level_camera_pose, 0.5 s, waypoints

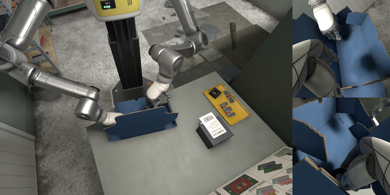R -155 739 252, 6 96 -26, 98 0 21, 0, tips 18 42 122, 20 57 123, 7 50 66, -11 46 60. L 36 632 348, 26 96 -7, 83 -18 52, 74, tips 9 10 133, 16 -112 134, 7 -47 80, -11 -44 71. Base. Camera 766, -3 86 51, 100 3 0
R461685313506596474598500521000t500500500i500500500m500500500r500500500 L509658337526596493583482552074t500500500i500500500m500500500r500500500 B500500500

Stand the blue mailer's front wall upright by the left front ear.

R461686313506597475598500520000t503510496i501495498m500498502 L518657346541588478591462517073t500499500m500500499
